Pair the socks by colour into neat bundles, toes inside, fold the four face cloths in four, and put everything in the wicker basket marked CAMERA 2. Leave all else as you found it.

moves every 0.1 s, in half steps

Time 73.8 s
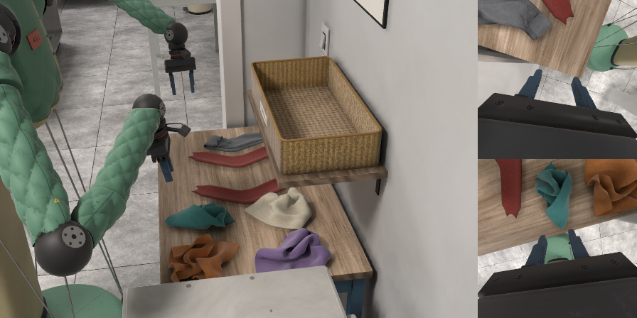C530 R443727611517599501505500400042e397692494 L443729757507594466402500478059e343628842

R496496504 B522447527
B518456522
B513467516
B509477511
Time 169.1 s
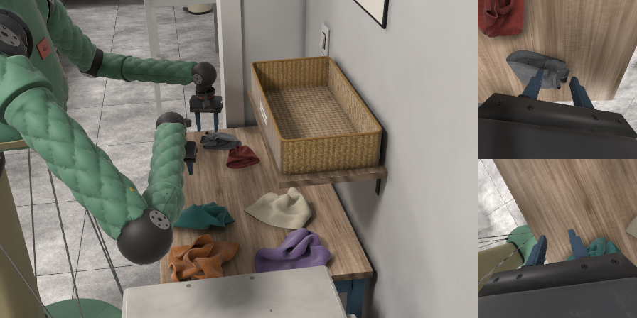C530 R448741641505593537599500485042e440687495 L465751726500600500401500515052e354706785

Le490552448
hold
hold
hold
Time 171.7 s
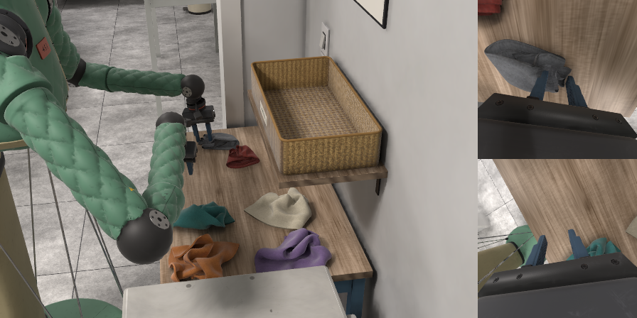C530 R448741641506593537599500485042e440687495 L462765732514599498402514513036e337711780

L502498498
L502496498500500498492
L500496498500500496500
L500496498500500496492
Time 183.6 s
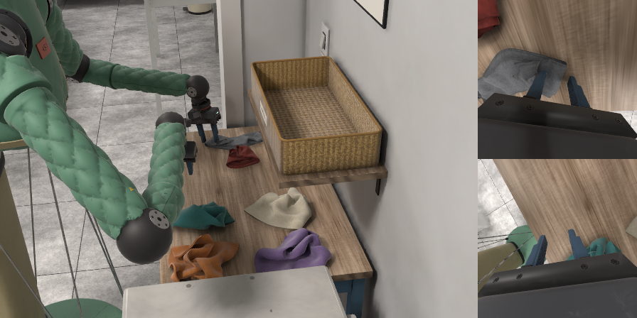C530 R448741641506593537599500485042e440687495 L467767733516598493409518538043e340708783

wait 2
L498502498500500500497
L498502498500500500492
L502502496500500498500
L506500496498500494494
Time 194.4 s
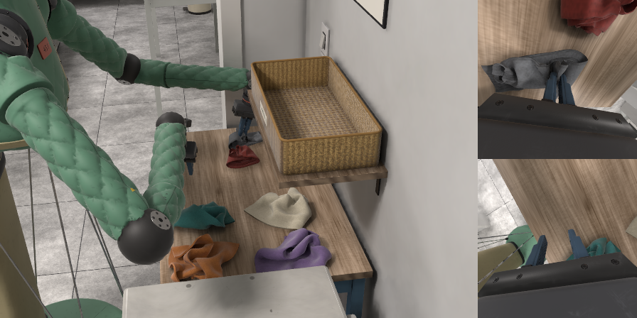C530 R448741641506593537599500485042e440687495 L497762733473596494406472479006e389706772

L500508500
hold
L498498498
hold
hold
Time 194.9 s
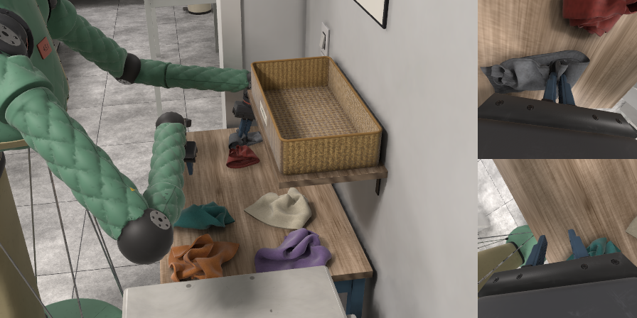C530 R448741641506593537599500485042e439687495 L497763733473596494406473479006e390706772

L502498500500500500505
L506496500500500498514
L508496500502500496500
L508494500502500494519
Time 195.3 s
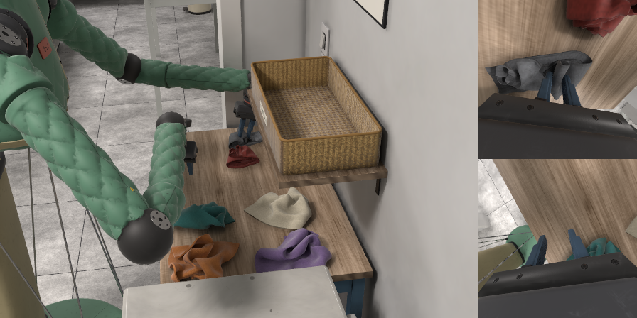C530 R448741641506593537599500485042e439687495 L498763733475597495406474479027e390706772

L508486500502498492500
L506476500502496490504
L504462498504494486500
L504452498504492484506
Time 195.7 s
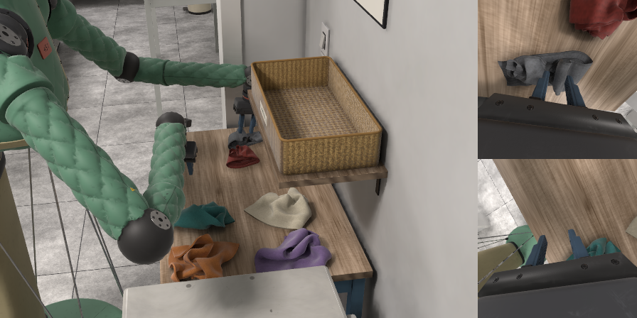C530 R448741641505593538599500485042e439687495 L500758733483599496405483476038e389705773

L510462498504490484500
L520480500504486484507
L540496500506482484500
L554500502506482486503
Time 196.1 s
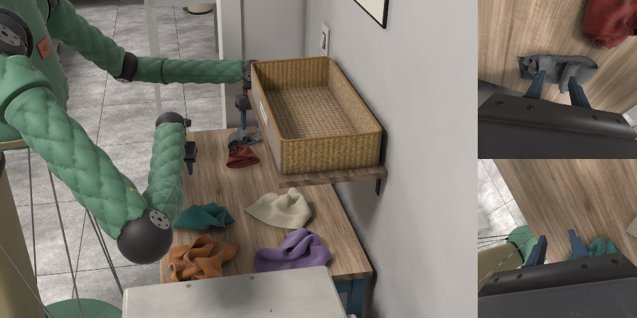C530 R448741641506593537599500485042e439687495 L506755733495600498407495465047e388705774

L554502500504486490500
L542502502504490492500
L522500500502494494500
hold
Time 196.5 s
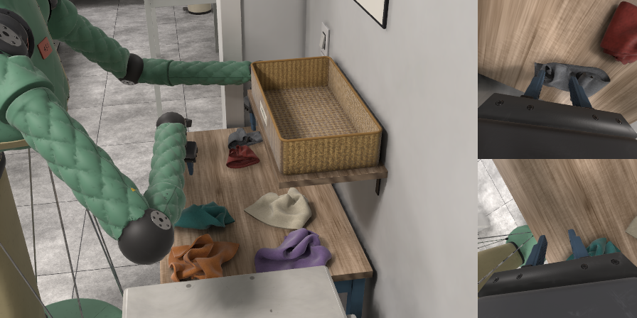C530 R448742641505593538599500485042e440687495 L514756734500600500409500459047e392706770

hold
hold
hold
L500496498e508522470
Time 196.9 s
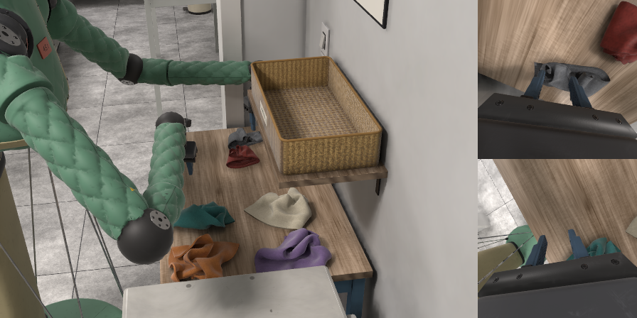C530 R448741641506593537599500485042e439687495 L514755734500600500409500459047e392706770

Le504542448
Le502550438
Le504544438
Le504542436
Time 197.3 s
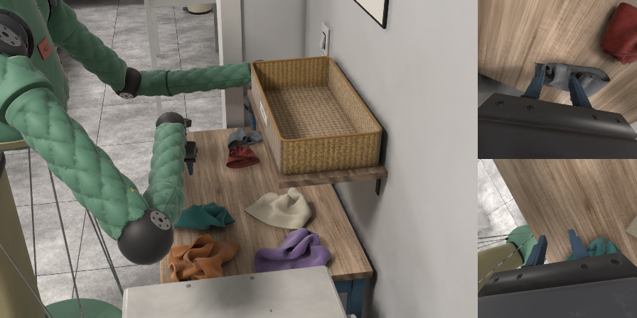C530 R448741641506593538599500485042e439687495 L514755734500600499409500459047e391715760

Le506538436
Le508526452
hold
hold
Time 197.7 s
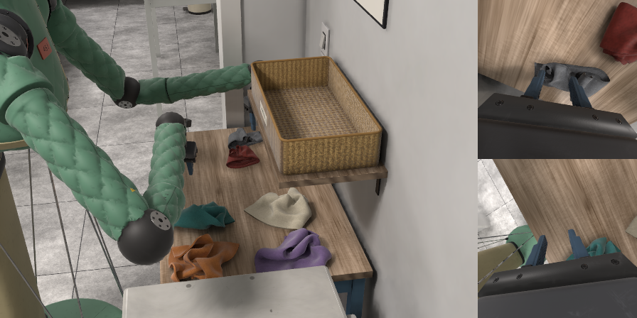C530 R448741641505593538599500485042e440687495 L514755734500600500409500459047e390721751

hold
L504502508500500502500
L512510516500498502500
L518516524498496504500
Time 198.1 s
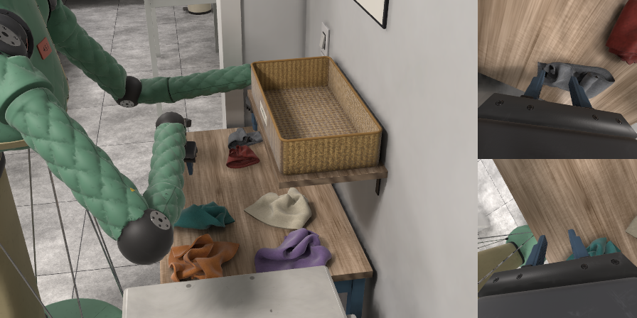C530 R448741641506593538599500485042e440687495 L516757737499600500409499458047e392720751

L522520528496496506503
L520520526496496506500
L514518518498498506500
L504518508
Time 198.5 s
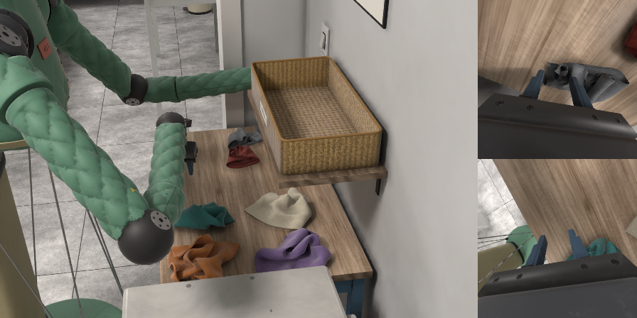C530 R448742641505593538599500485042e440687495 L520762741494600497410493456050e397718751

L500516502
L496514500500498500500
L498514500
L500514498
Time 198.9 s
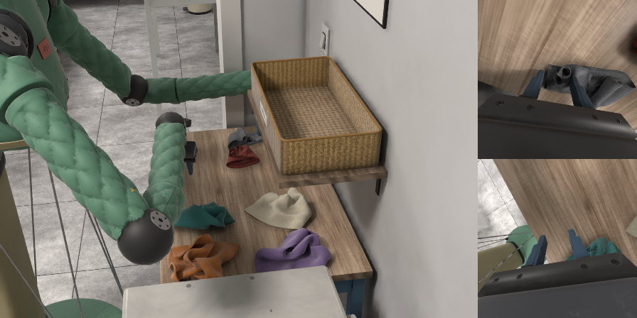C530 R448741641506593538599500485042e439687495 L520766742493600497411493456050e397719750

L498512498
L498510498
L498506500
hold
hold
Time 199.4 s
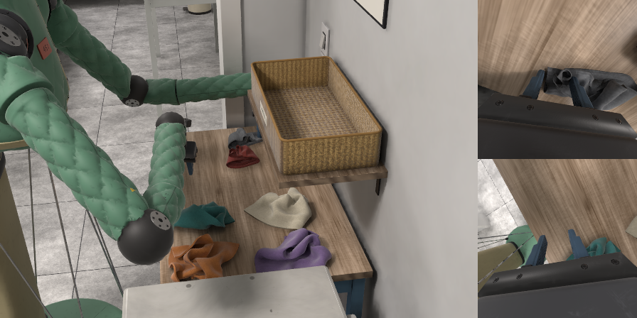C530 R448741641506593538599500485042e439687495 L520768742494600497411493456050e397719749

L498500498500500500497
L496502498500500500491
L494502496
L490502496500500502491
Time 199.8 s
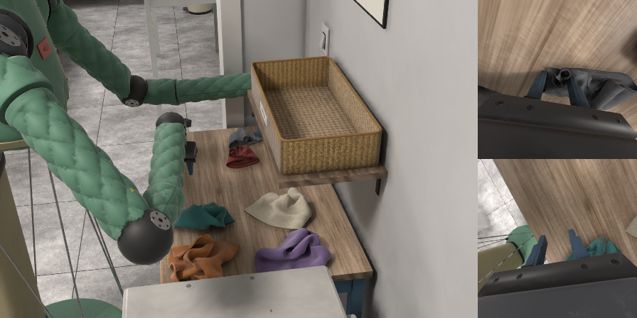C530 R448741641506593538599500485042e440687495 L519768741493600497411493456034e396719749

L488502494498500502500
L488502494498500504492
L488502494498500504500
L490502494498500504493
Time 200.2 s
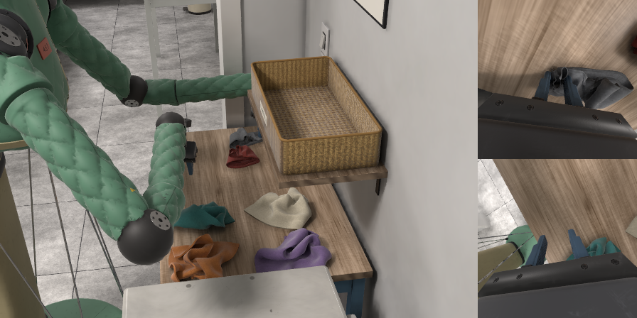C530 R448741641506593538599500485042e439687495 L518768740491599495411490456019e396719749

L488502494498500504500
L488504494500500502493
L488504494
L488504494500500500495
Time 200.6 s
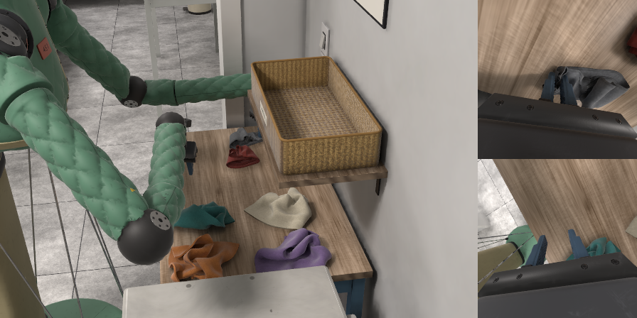C530 R448741641506593538599500485042e440687495 L516768740489599495411488456008e396720749

L488504496
L490506496
hold
L494504498
hold
hold
L496504498
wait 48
L496498498500502500500
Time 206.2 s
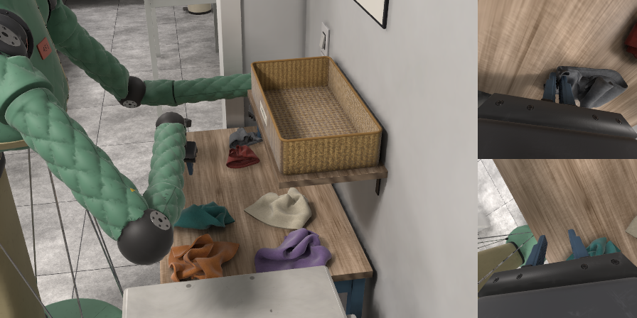C530 R448741641506593538599500485042e440687495 L515768739489599495411488456008e395720749

L494490498
L492480498500504500500
L492472498
L492468498500504500500
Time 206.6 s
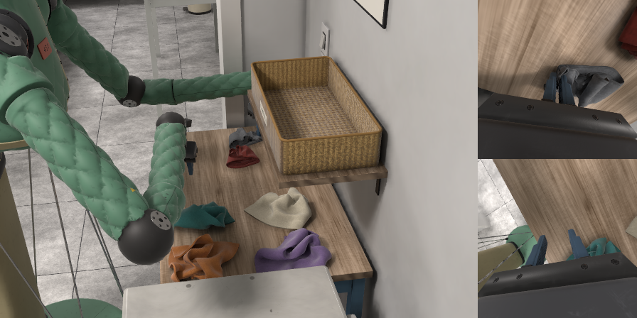C530 R448741641505593538599500485042e440687495 L514765739489599495410488458007e394720751

L490466496500504498500e506498498
L488468494502506496500e498502498
L484470492502508492500
L482472492504508490500
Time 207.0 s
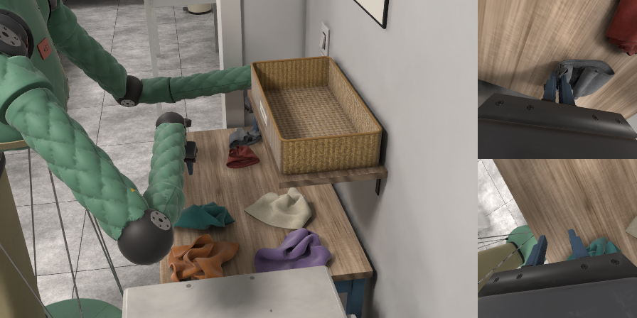C530 R448741641505593538599500485042e440687495 L512759738492600497408492461007e391720752

L480474492504506490500
L480476490504506492500
L478478490504508490500
L476482490504510488500
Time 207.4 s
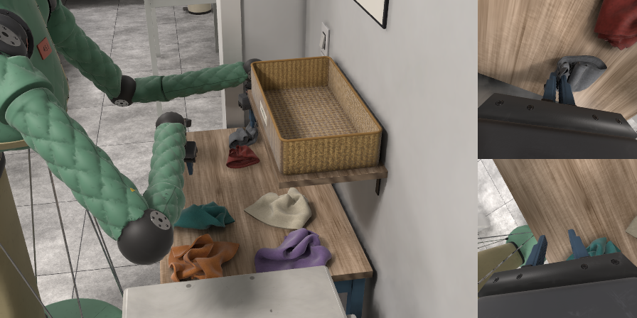C530 R448741641505593538599500485042e440687495 L508754736499600500406499466007e385721755

L476484490504508484500
L472486490506508482500
L472488490506510482500
L476492490504508486500
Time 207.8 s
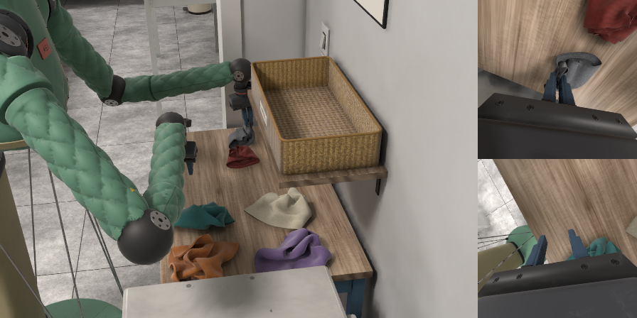C530 R448741641505593538599500485042e440687495 L503752734512599504405512473007e375722759

L482494492502506490500
L490496496
hold
L498498498500500498500
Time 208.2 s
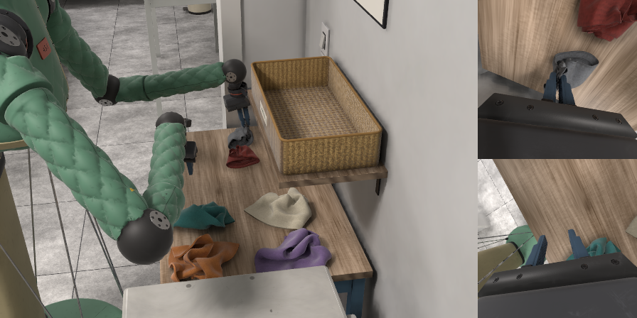C530 R448741641506593538599500485042e440687495 L500751734516599504404517476007e371722761

hold
hold
L492496498502502496500
L486500496502504492500
